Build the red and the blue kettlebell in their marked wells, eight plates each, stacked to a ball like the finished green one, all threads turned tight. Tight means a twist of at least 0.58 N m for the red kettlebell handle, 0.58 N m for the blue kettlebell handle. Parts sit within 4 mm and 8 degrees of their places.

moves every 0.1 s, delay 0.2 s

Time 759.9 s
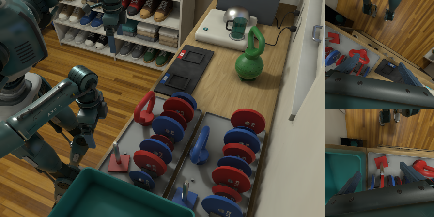C547 R446670386500600500509500600110e394625332 L455642470500600500510500600110e439601542

hold
R500500496499495500500
R501499490496488501500
R501499486494483501500
R501499486494482501500
R502499486494482501500
R502499486494482501500
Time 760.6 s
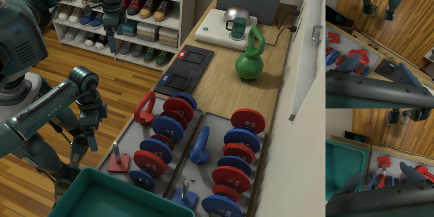C547 R446670381499600493487507599110e394625332 L455642470500600500510500600110e439601542

R503500487494481501500
R503500487494481501500
R504500488494482501500
R504500489494482501500
R504501489494482500500
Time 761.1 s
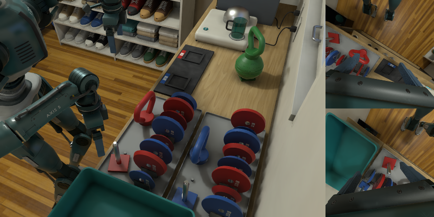C547 R448670374502598483455516588110e393624332 L455642470500600500510500600110e439601542

R505501489493482500500
R506500491493482501500
R506500493494482501500
R506501493494482500500e499497499
R507501493493482500500e498496500
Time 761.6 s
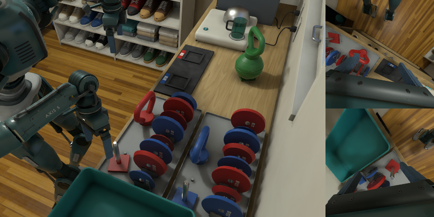C547 R451670369508596473428524565110e393624332 L455642470500600500510500600110e439601542

R508500494493482500500
R508500495493482501500
R508500496493482501500
R508500498493482500500
R509500499494482500500
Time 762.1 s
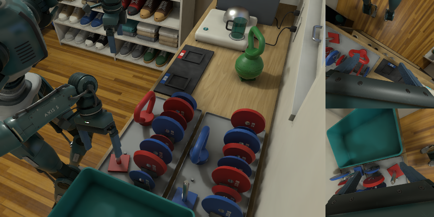C547 R455670366517592465411530535110e392623332 L455642470500600500510500600110e439601542

R509500500493482500500
R509500501493482500500
R510500503493482500500
R510500503492483500500
R510499505492483500500
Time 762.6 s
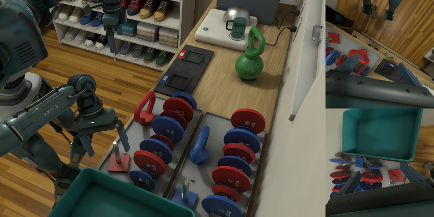C547 R460670366530588462405532499110e392624332 L455642470500600500510500600110e439601542

R510497506493482500500
R509496506493482499500
R509495506492483499500e501495501
R508493508492483500500
R508490509492482500500
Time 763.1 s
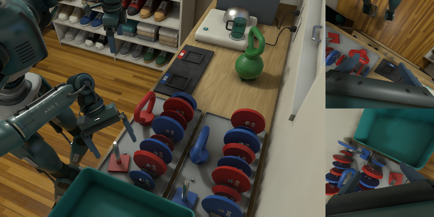C547 R465669369543582461411530465110e394623332 L455642470500600500510500600110e439601542

R507488509492482500500
R505485509492483500500
R504481509492483500500
R502477509492483500500
R501475509492483500500
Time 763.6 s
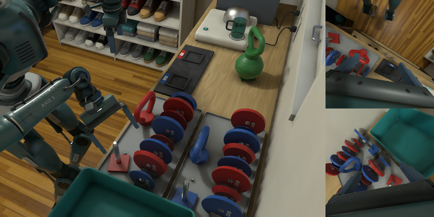C547 R468662374555576465428522434110e394620332 L455642470500600500510500600110e439601542

R499472509492483500500
R498469509492482501500
R497466508492482501500
R495463507491483501500
R493461507491483501500e491485498
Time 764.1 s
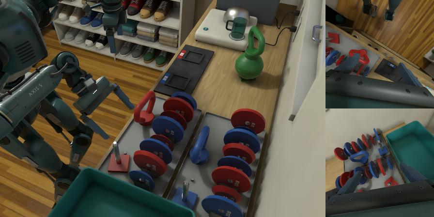C547 R467646379564572474453510412110e390615331 L455642470500600500510500600110e439601542

R492460507492483501500
R494470505494487501500
R498486502
hold
hold
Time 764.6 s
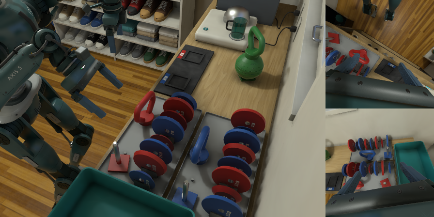C547 R464630382568570481475498403110e387610331 L455642470500600500510500600110e439601542

R499498501500499500500
R496482502497492500500
R492465504494486501500
R489456505492483502500
R488459504492484502500
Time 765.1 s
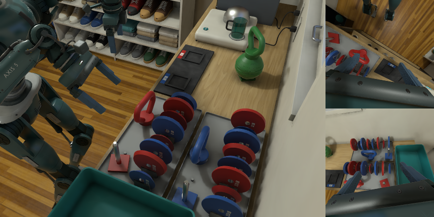C547 R463623382570570485485493401110e386608331 L455642470500600500510500600110e439601542

R493474502495490501500
R498491501499496500500
hold
R500501500500500500500
hold
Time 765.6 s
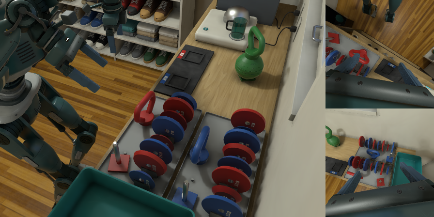C547 R460611384571570491501486401110e385605331 L455642470500600500510500600110e439601542

R500500500 B504503503
B510509509
B518516516
B524522522
B530527526
B534532530
